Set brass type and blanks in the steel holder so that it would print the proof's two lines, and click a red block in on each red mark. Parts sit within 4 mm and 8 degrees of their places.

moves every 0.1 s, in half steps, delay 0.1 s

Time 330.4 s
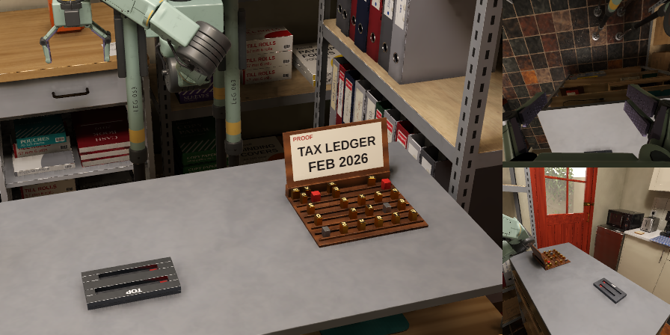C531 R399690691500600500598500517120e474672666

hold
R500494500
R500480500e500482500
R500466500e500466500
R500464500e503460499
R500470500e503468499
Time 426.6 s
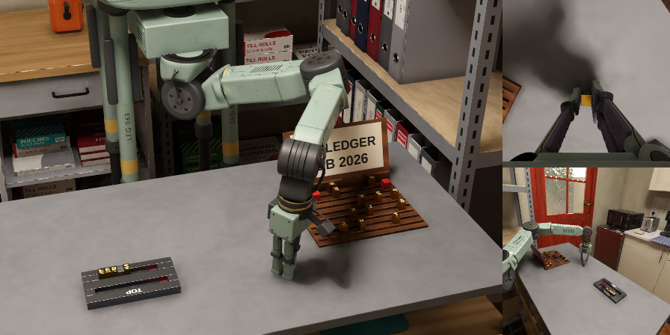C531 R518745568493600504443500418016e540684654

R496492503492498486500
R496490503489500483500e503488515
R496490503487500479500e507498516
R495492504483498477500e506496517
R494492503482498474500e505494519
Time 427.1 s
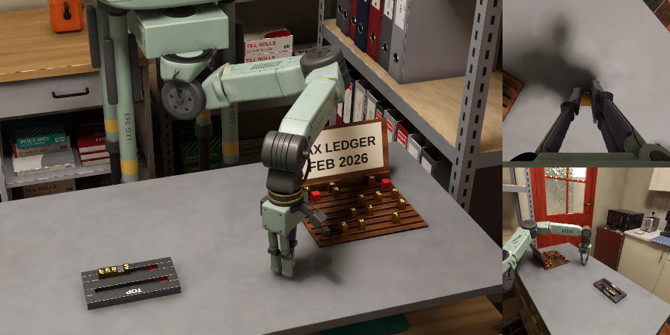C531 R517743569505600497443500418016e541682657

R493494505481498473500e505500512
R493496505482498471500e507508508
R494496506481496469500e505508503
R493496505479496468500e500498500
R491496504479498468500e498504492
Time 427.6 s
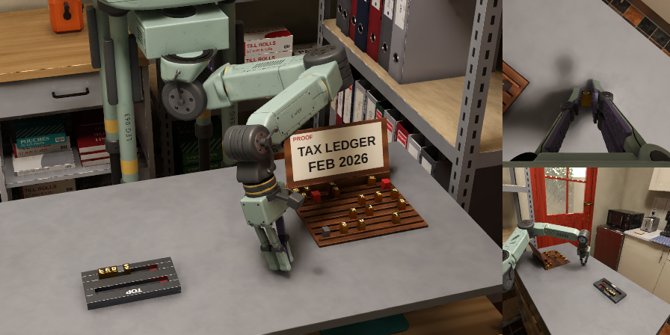C531 R516742570531593480446500416016e543682660

R490498506480498466500e496506486
R490498506480498466500e491496483
R490500506480498466500
R490500506481496469500
R493502505481496469500
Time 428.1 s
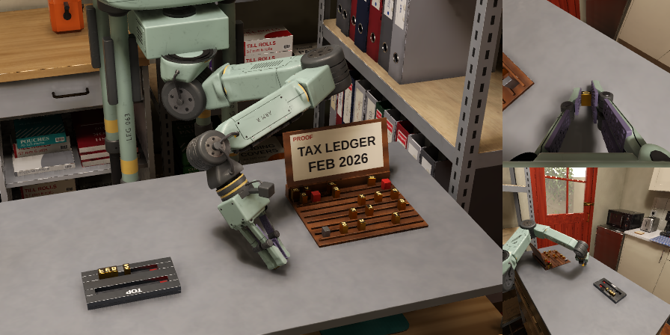C531 R513741571557574465447500415016e541681657

R493502505483498470500
R493502505485498473500
R493500505486498476500
R494500503486498476500
R495502502488498480500
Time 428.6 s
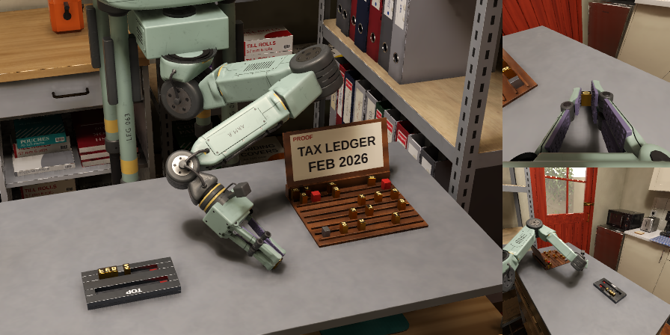C531 R511741573575550456449500414016e535678648

R496502503493498484500
R499502502496498491500
hold
R500500500500500500500
hold
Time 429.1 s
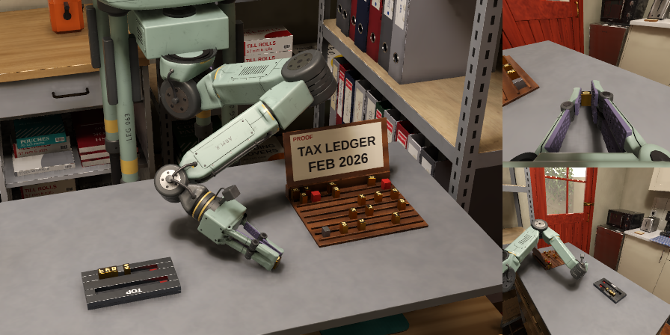C531 R511742573581537454451500413016e531679642

hold
R500502500
R500504500
R500504500
R500504500
R500504500
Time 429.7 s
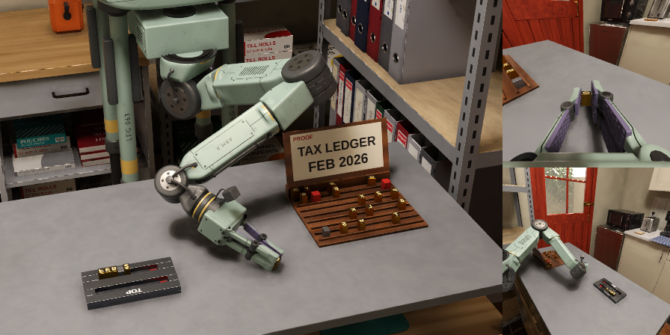C531 R511742573581537454450500413016e531679642

R500504500
hold
R500502500
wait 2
R500502500500500500510
R500502500500500500509
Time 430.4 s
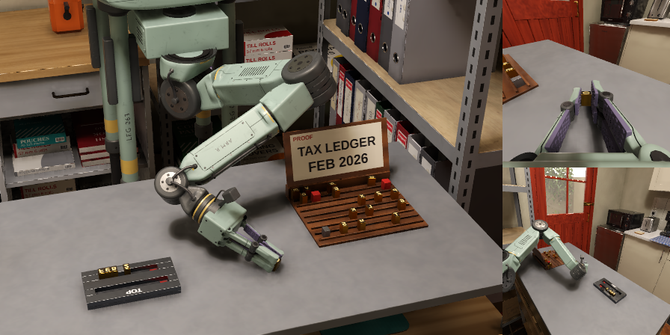C531 R511743573581537454450500413016e531680642

hold
hold
R500500500
hold
hold
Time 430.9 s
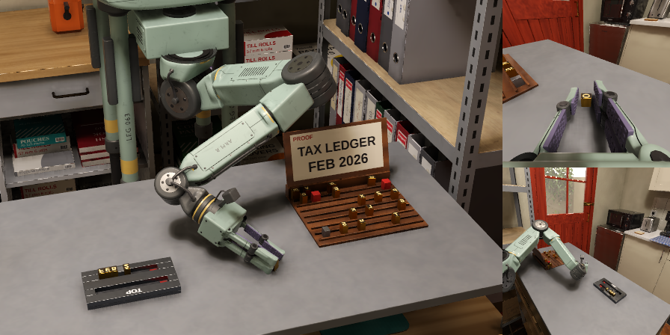C531 R511743573581537454450500413025e531680642

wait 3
R500484500
R500466500500500500497
R500456500503500504500
R500456500504500509500
R503470499512500523500
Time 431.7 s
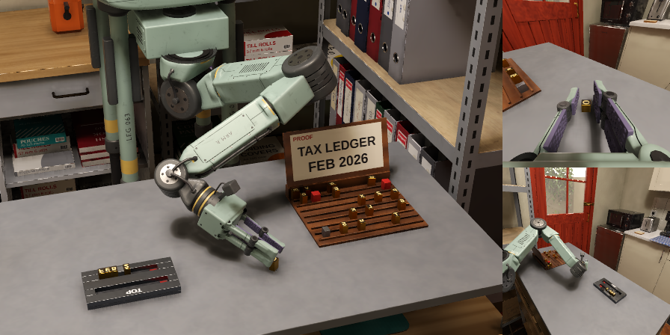C531 R510738573580538454450500413022e531677644

R505486498523500538500
R506496497528500548500
R504498497530500553500
R504498497532500557500
R505496498533500560500
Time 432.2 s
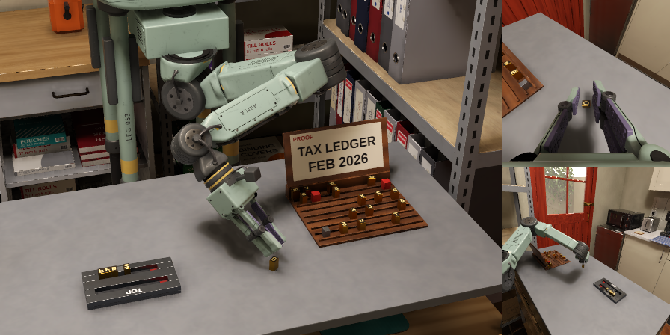C531 R511733573561571466451500413022e539678656

R505496498532500557500
R504498497531502556500
R504500497527502550500
R504500497525500541500
R504504497518500529500e497514485
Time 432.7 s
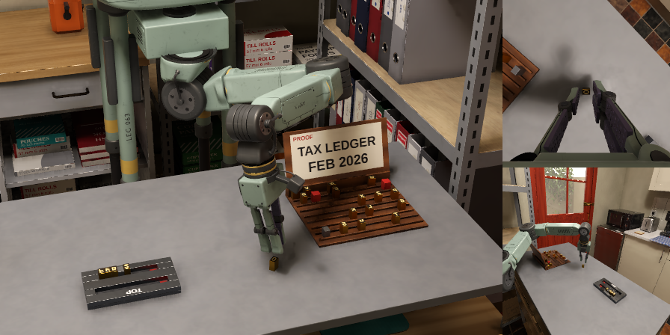C531 R512732572520597488450500413022e543688657

R503512499511500517500
R502516501504500509500e500498500
R500516500e498486503
hold
R500502500
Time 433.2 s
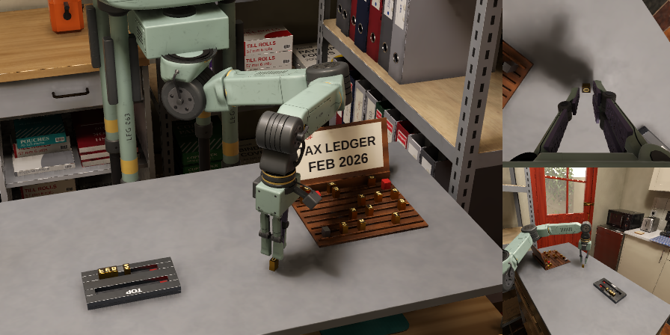C531 R513735572499600500450500414022e543689656

hold
hold
hold
Re497488501
Re493468505
Re488452509
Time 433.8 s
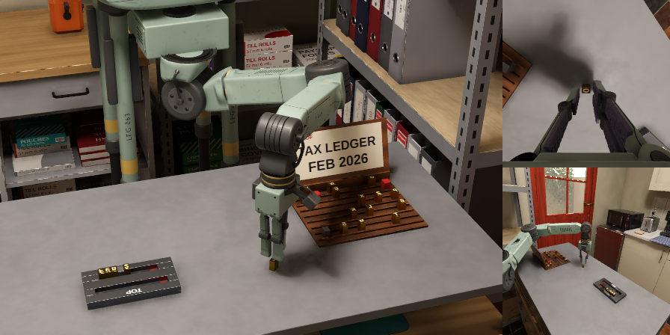C531 R513736572500600500450500414022e543688656

Re485448510
Re487462507
hold
hold
hold
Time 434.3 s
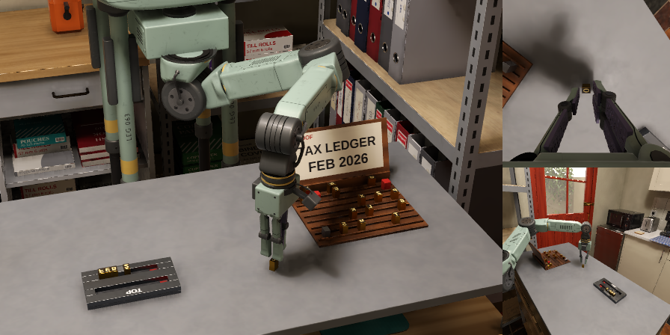C531 R513736572500600500450500414022e540678658

R500502500
R500506500500498500500e503510495
R503510499e507520495
R501512498e507524495
R500512500e506522494
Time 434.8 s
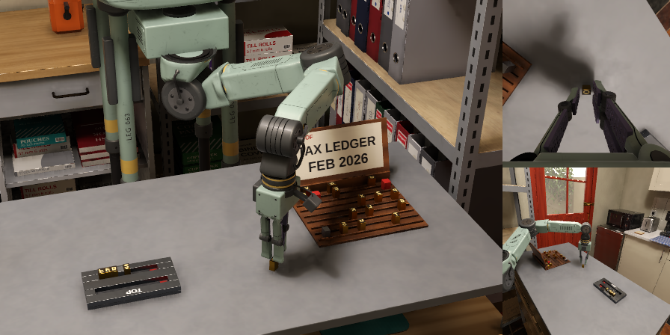C531 R513737572500600500451500413022e541680658

R499512502
R500510500
R500510500
R500512500
R500512500
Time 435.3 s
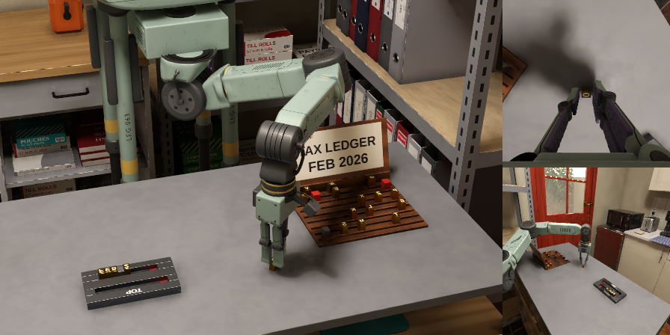C531 R513740572500600500450500413022e542683657

R500510500
R500508500
hold
R500502500
R500500500500500500490
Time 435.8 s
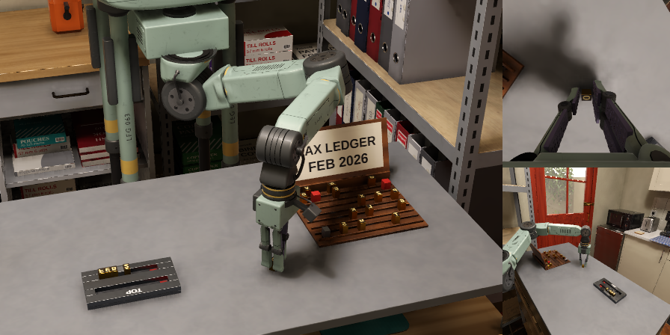C531 R513742572500600500451500413022e542684657

hold
hold
hold
hold
hold
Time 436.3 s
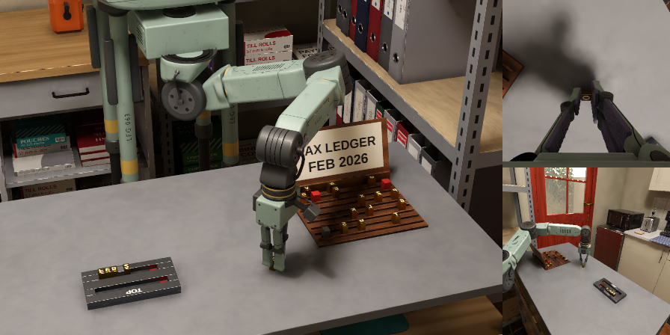C531 R513742572500600500451500413016e542684657

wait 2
R500480500
R498460499
R494440499501496498500
R484432500501492498500
R457434495500484500500
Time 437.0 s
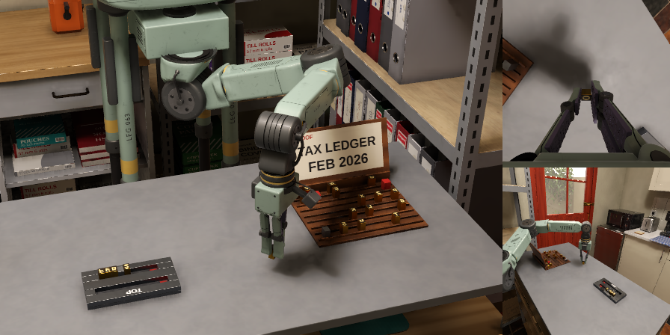C531 R512733571500600500452500412016e541681657

R430444493502476501500
R407458490500470500500e469482460
R394468489500466500500e470498451
R394482489500464500500e464494450
R389490489502462501500e459498445
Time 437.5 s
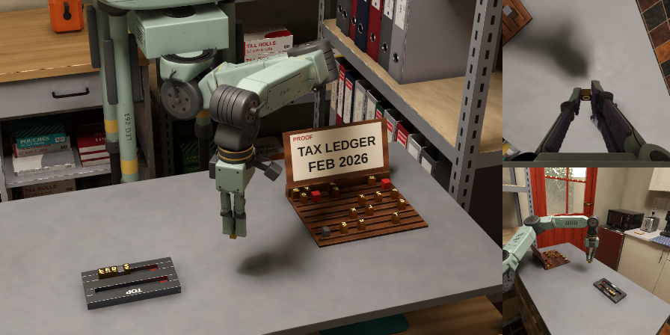C531 R491720569500600500476500403016e533674649

R389496489500462500500e459506443
R389502489499462502500e454500447
R389512489499462502500e448492450
R391520490499464502500e443492450
R405528491500470500500
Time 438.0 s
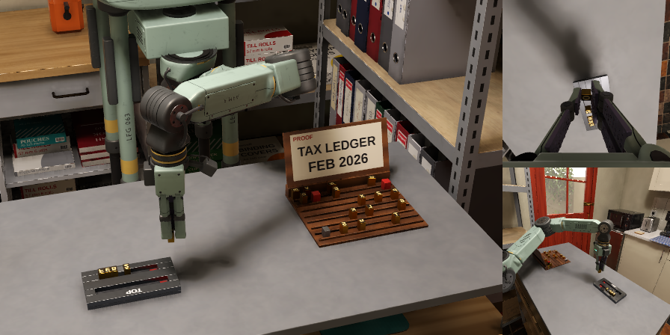C531 R464721566500600500507500400016e521673635

R418536491499474502500
R447540493499482502500
R470538497499488502500
R487532499500492500500
R497522501
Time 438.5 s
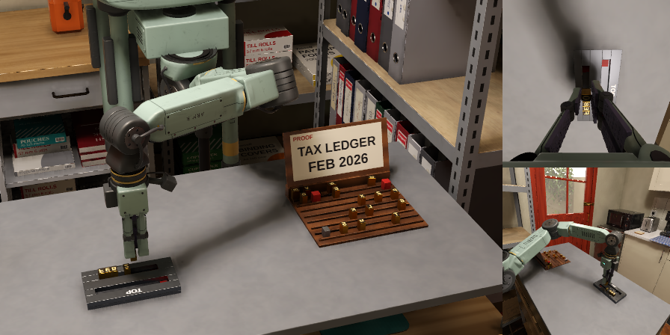C531 R445731565500600500528500404016e511674626

hold
hold
R500500500
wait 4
R501502498502500501500
R501504498503500502500
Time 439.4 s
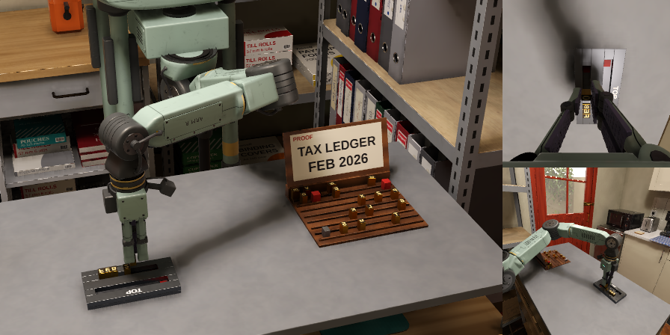C531 R445733565500600500529500404016e511675626

R501508498505500503500
R501510498505500503500
R501510498506500501500
R501508498506500501500
R501508498
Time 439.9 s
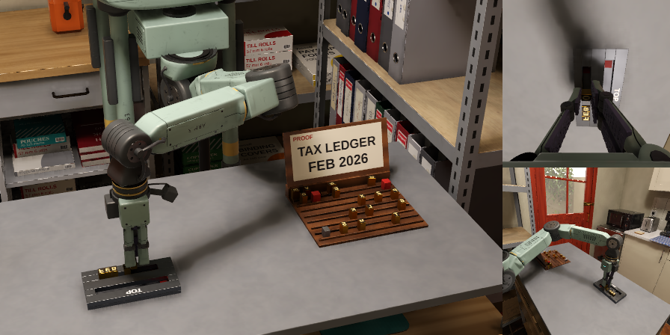C531 R445735564499600505529505404016e511677624

R500510500
R500510500
R500510500
R500510500
R500510500497500501500
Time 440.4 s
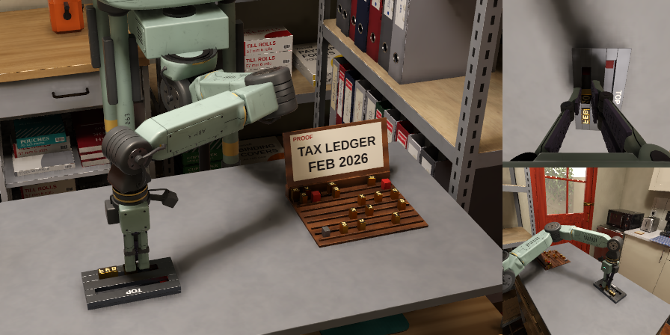C531 R445738564498600507529507404016e511679624

R500510500496500500500
R500506500
R500504500498500499500
R498504499498500499500
hold
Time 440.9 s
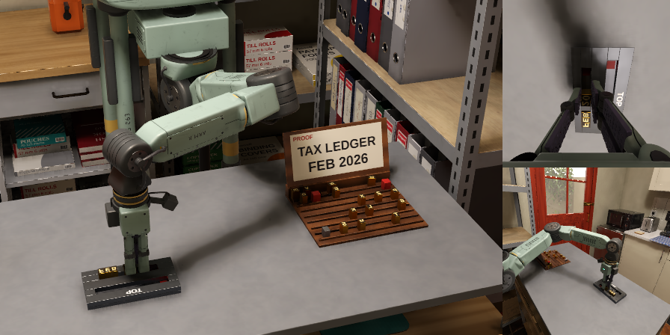C531 R445740564498600505529505404016e511679624

R498500499498500499500
hold
hold
R498500499500500500510
R498500499500500500507
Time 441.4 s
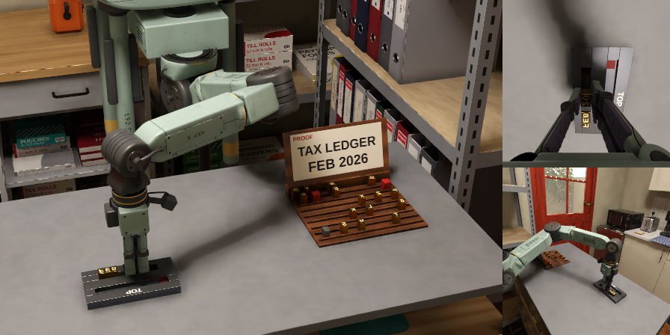C531 R445740564499600504529504404016e511679624

hold
hold
hold
hold
R502484501
R505466503
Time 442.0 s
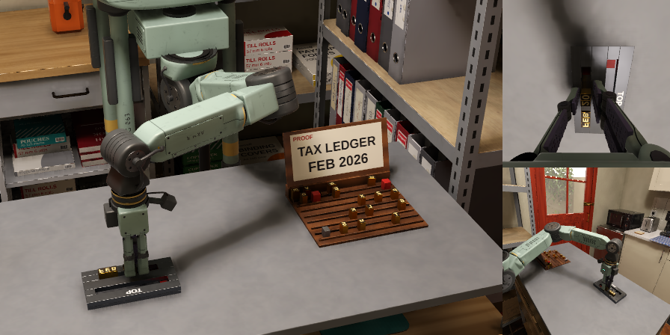C531 R445740564499600504529504404023e511679624

R524460511
R545462523
R567468535
R581474543500500500500e565492561
R590480548
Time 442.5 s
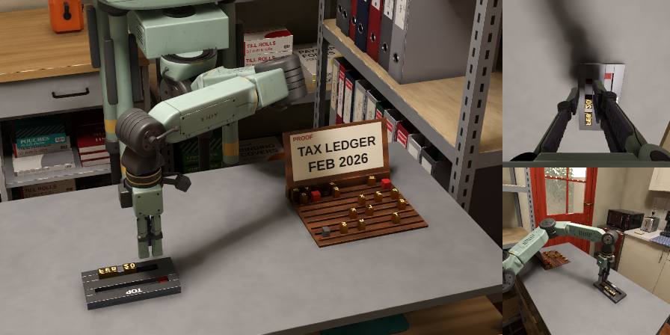C531 R454731569499600503529503404023e517674631

R592484549500500500500
R594486550
R594488550
R596490549501498498500e550506578
R592492549e546510578
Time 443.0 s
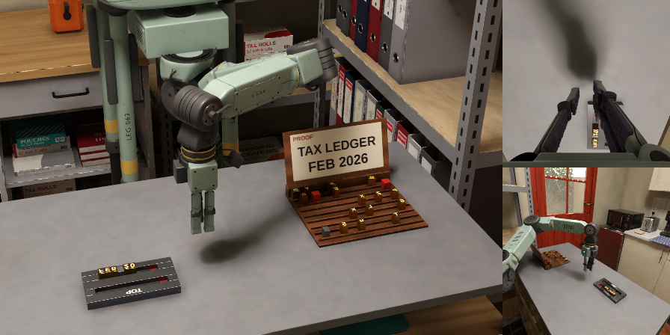C531 R476727581499600502529503404023e534673652

R594494550500500500500e541512582
R595494551e536512584
R596496549501500498500e531514581
R595496548e526516576
R594498550
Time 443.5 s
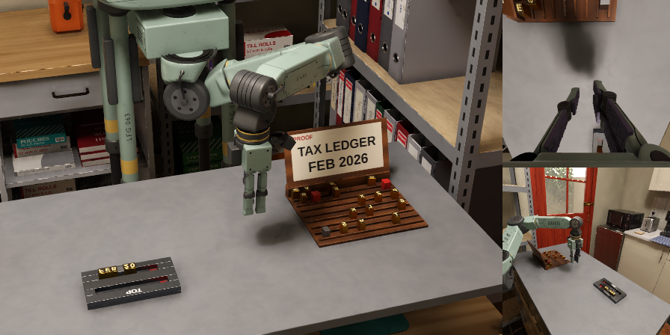C531 R503724595499600501530502405023e545676674

R595500551500500500500
R595500551
R594500550
R595502551499498497500
R595506548
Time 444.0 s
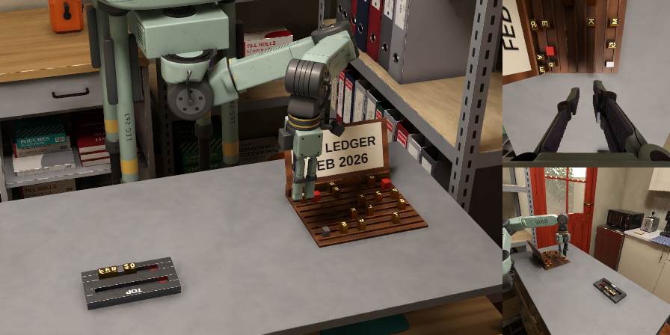C531 R529724609499600501530501405023e549681694

R595506548e504526555
R594508550e500518550
R594512550e490494556
R592516549e487488548
R581518543
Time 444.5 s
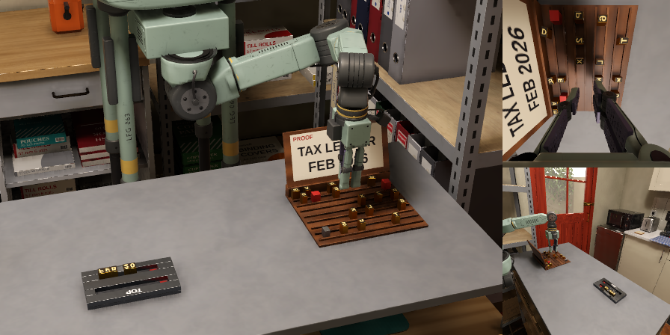C531 R551726621499600500530501405023e549685710

R569524536
R545528523498500499500
R527530513
R510528506
R502522501
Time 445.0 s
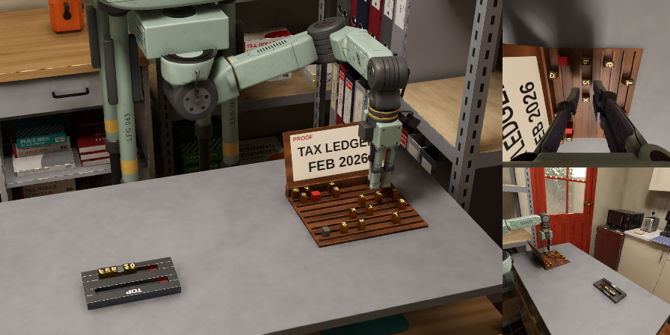C531 R569732630499600500531500405023e548688717

R498510499
hold
hold
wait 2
R500502500
R500506500
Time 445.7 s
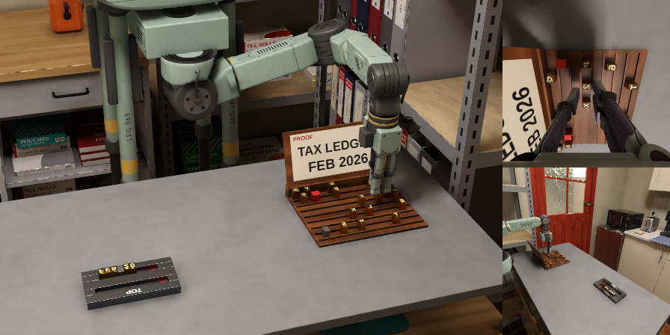C531 R570736630500600500531500405023e548689717

R500510500
R500512500
R500512500
R500510500
R500510500
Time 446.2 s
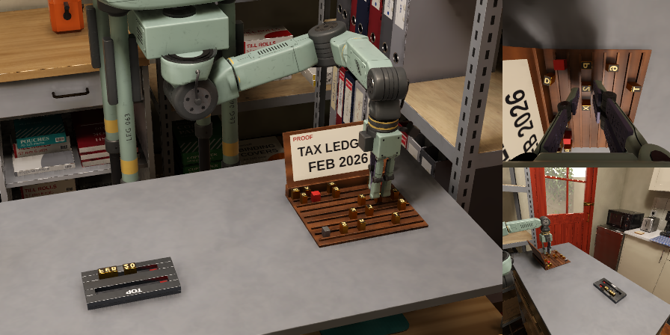C531 R570738630500600500531500405023e549690717

R500510500
R500510500
R500506500
R500504500
hold
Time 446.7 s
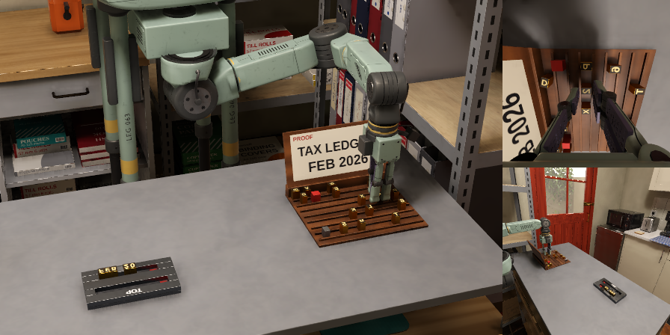C531 R570740630500600500531500405023e549691718

R500500500500500500489
hold
hold
hold
hold
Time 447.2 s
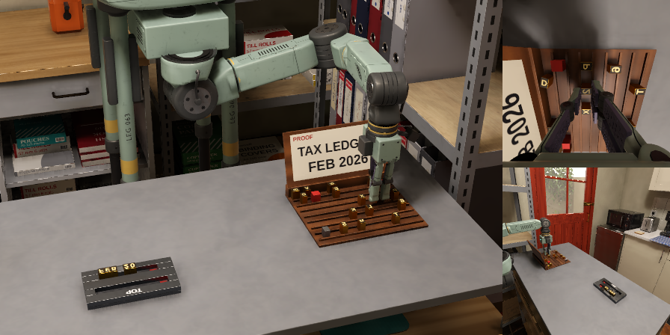C531 R570741630500600500531500405016e549691718

hold
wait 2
R500480500
R498460499
R490448494500508500500
R477450487500516500500
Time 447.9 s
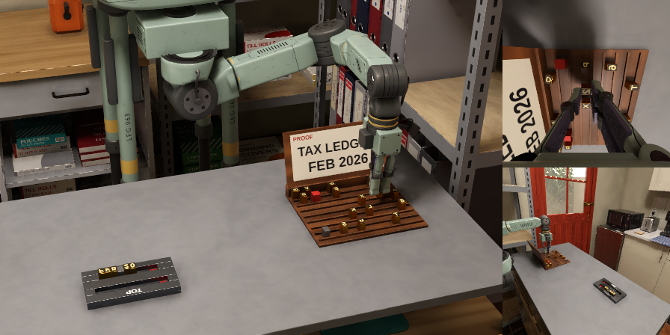C531 R569735630500600500530500405016e548689717

R453456474500530500500
R427466462502544501500
R412476453501556498500
R405482449500564500500e509500450
R400486449499570502500e510506444
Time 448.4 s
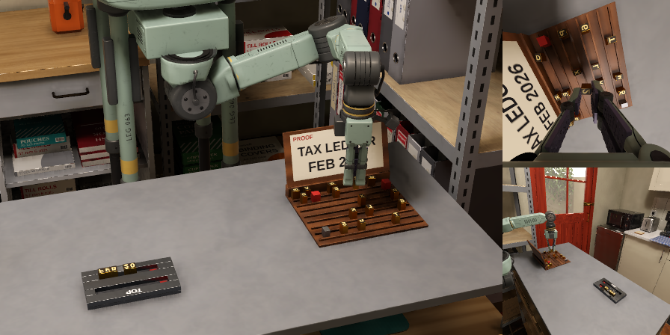C531 R553725621501600500493500400016e549684710

R403488448501570503500e508504436
R406492450500570500500e505500434
R408492451500572500500e495476440
R410494452500572500500e491474438
R412496453499572502500e492490432
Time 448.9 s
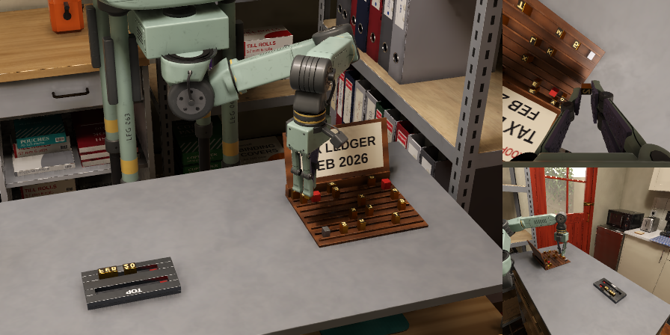C531 R527723608501600501433501426016e550683694

R413498454499574502500e494506424
R415498455499572502500
R415498455500570500500
R413500454500572500500
R416500453500572500500
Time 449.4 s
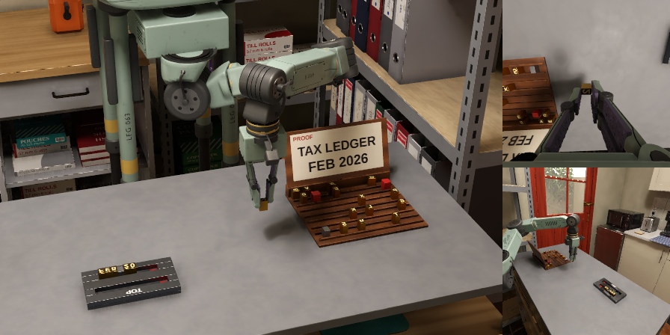C531 R504722595501600500401501484016e547682674

R413502454499572502500
R413504454499572502500
R408506451499574502500e458498419
R408506451500570500500e449482426
R404506451500572500500e443490421
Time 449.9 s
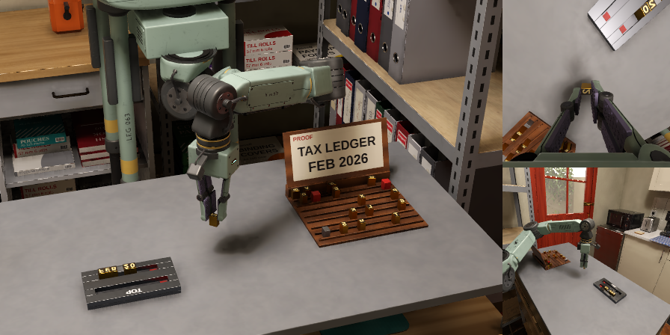C531 R480723583500600501413500549016e539684651

R405510449499570502500
R406514448499564502500
R408518451497558501500
R419522457497550501500
R440526469499538502500
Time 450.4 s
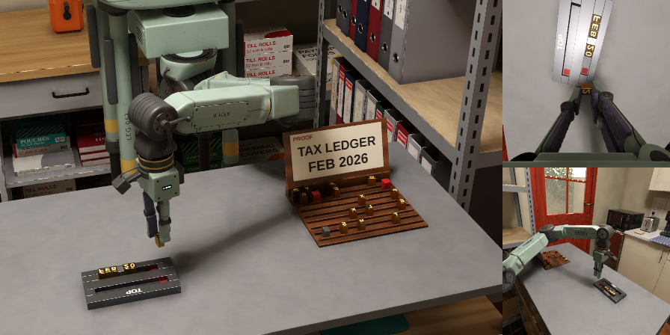C531 R458726571501600501451500587016e522684630

R460526478499526502500
R481522489497512501500
R493520496500506500500
R500512500
hold
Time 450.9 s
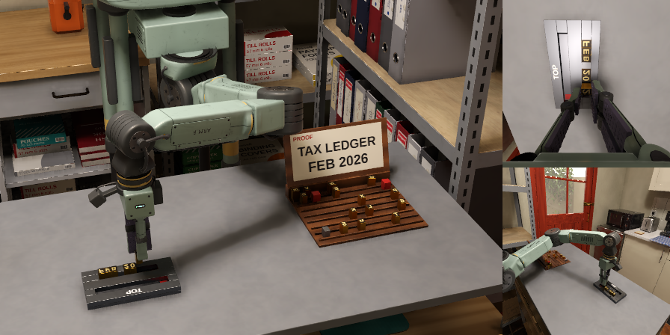C531 R448733565500600501471500596016e515688623

hold
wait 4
R500502500498500499500
R499504502496500500500
R499506502494500499500
R499508502494500499500
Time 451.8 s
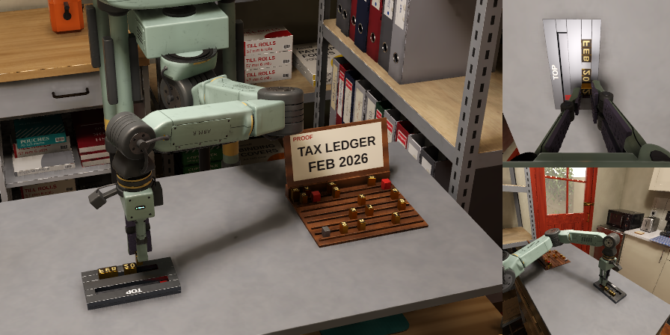C531 R448733566501600499471501596016e516689623

R499510502495500497500
R499512502494500499500
R500510500496500500500
R502510501498500499500
R502510501
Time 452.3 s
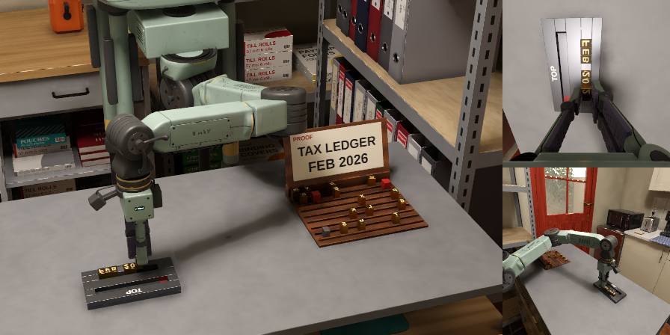C531 R448736566502600494471507595016e517689624

R500510500
R500510500
R500510500503500502500
R498508499
R497508498504500500500
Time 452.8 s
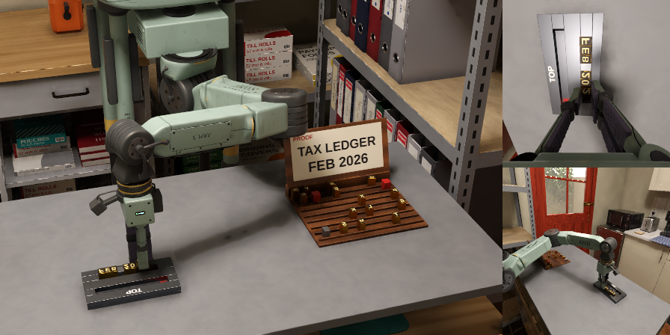C531 R448739566502600494471506595016e518690624

R497506498504500500500
R498502499502500501500
hold
hold
R500502500500500500510
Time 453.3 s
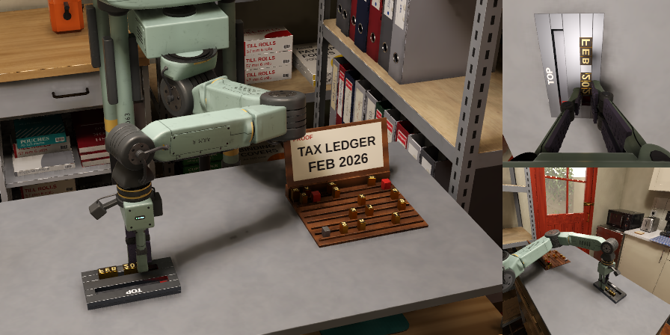C531 R448740566501600497471504596016e517691623

R500502500500500500507
hold
hold
hold
hold
R502480501500498500500
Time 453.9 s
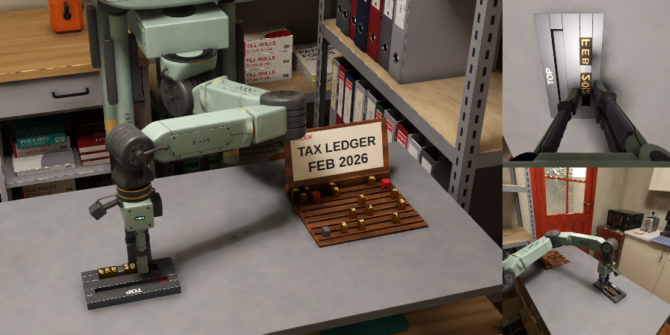C531 R448740566501600497471504596023e517691623

R505464503500494500500
R525458512500484500500
R552462522502472501500
R578468532501458503500
R593474538501448503500
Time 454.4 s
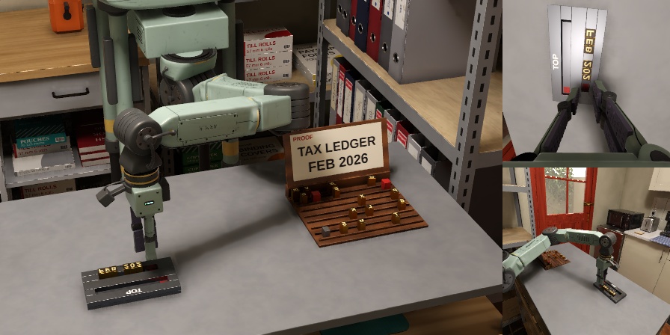C531 R453732568501600497460503592023e520687627

R600480542501440503500
R600482542500438500500
R602486543502434501500e554492580
R604488544502430501500e550496583
R602492543501428503500
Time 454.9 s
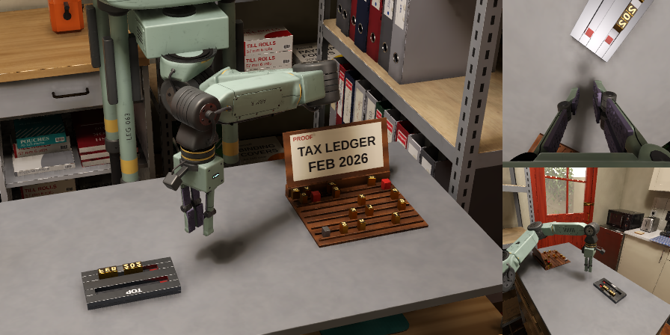C531 R476727578501600497422503563023e537683648

R598492543502428501500
R594492541502430501500
R597494540502428501500
R595496539502428501500
R595498539502426501500
